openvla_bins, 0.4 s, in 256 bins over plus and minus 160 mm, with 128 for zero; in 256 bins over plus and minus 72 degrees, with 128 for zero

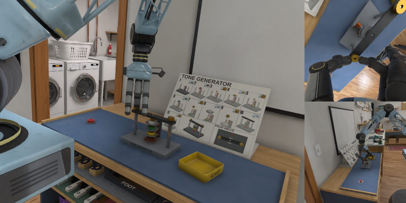R -61 19 906, -8 99 13, 4 14 -99, 16, tips 0 -21 157, 30 94 177, 0 18 160, -30 94 176. Camera 411, 9 -96 -26

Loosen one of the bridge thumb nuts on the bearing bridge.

128 128 128 128 128 128 34 128 124 129 128 128 128 128 134 129 128 129 128
